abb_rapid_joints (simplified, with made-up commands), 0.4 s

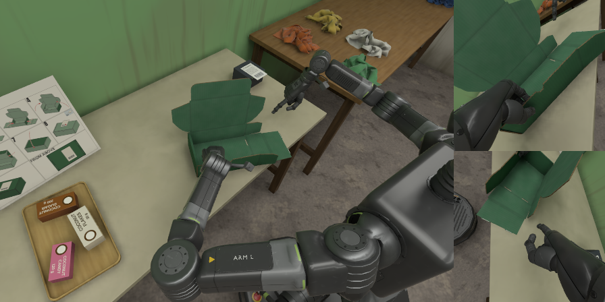R joints 68 35 -53 74 73 -89 -34, 551 -240 884, -15 -30 -94, 42 84 -34, 0, tips 39 84 86, 27 143 97, 5 40 64, -10 38 58, -21 38 54. L joints 66 59 -81 110 54 -41 28, 491 195 834, 8 -6 -99, -84 53 -10, 0, tips 15 -44 124, 19 -57 125, 1 -52 125, -13 -50 121, -28 -52 110. Torso joints 271. Base. Camera 63 534 1644, 46 -40 -79, -56 -83 10
T_ROB_R: MoveAbsJ [67.6,35.3,-52.6,73.5,73.1,-89.4,-34.5], v10, fine, tool0;
T_ROB_R: g_MoveTo 0.0;
T_ROB_R: Set_thumb [39.0,83.6,85.5];
T_ROB_R: Set_index [26.9,143.3,96.9];
T_ROB_R: Set_middle [5.2,40.5,64.0];
T_ROB_R: Set_ring [-9.8,38.0,58.4];
T_ROB_R: Set_little [-21.3,37.9,54.4];
T_ROB_L: MoveAbsJ [66.3,59.2,-81.1,109.8,53.6,-41.2,28.1], v10, fine, tool0;
T_ROB_L: g_MoveTo 0.0;
T_ROB_L: Set_thumb [15.3,-44.1,123.6];
T_ROB_L: Set_index [19.2,-56.8,124.8];
T_ROB_L: Set_middle [1.2,-52.3,124.6];
T_ROB_L: Set_ring [-12.8,-49.6,121.0];
T_ROB_L: Set_little [-27.6,-51.8,109.6];
Set_torso [271.4];
Set_base [0.0,0.0,0.0];

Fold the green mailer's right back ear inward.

T_ROB_R: MoveAbsJ [67.8,35.1,-52.7,73.2,73.1,-89.5,-34.6], v10, fine, tool0;
T_ROB_R: Set_middle [5.2,39.7,64.0];
T_ROB_R: Set_ring [-10.1,37.3,59.1];
T_ROB_R: Set_little [-20.4,37.4,54.8];
T_ROB_L: MoveAbsJ [65.4,58.2,-81.5,108.3,52.7,-41.1,28.6], v20, fine, tool0;
T_ROB_L: Set_thumb [21.3,-82.0,99.6];
T_ROB_L: Set_index [19.6,-35.8,114.8];
T_ROB_L: Set_middle [4.7,-42.4,119.7];
T_ROB_L: Set_ring [-11.8,-44.6,119.2];
T_ROB_L: Set_little [-27.7,-52.2,109.6];
Set_torso [270.6];
